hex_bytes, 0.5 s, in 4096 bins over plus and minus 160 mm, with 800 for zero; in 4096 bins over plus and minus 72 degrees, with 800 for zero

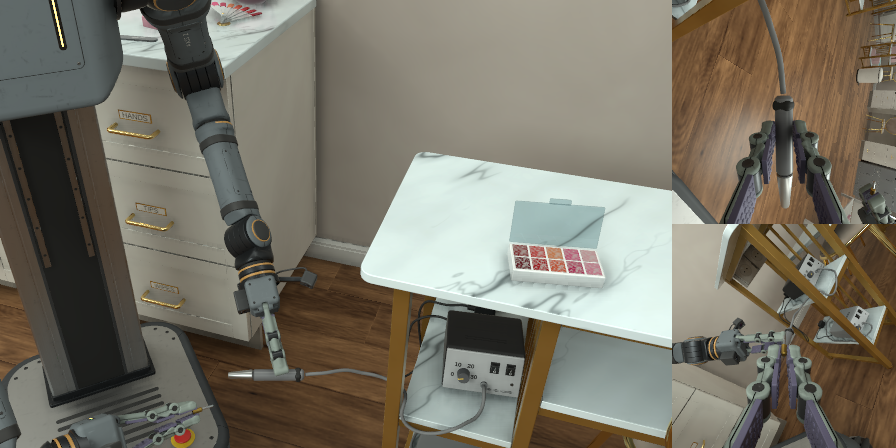R -206 747 624, 79 16 59, 28 77 -58, 5. L -86 814 787, 27 60 -75, 7 -79 -60, 18. Camera 881, 1 56 83, 100 -1 0

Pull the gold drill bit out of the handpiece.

AA65E77A592995A7E4FFFA8E6226BC8886B4996FF8
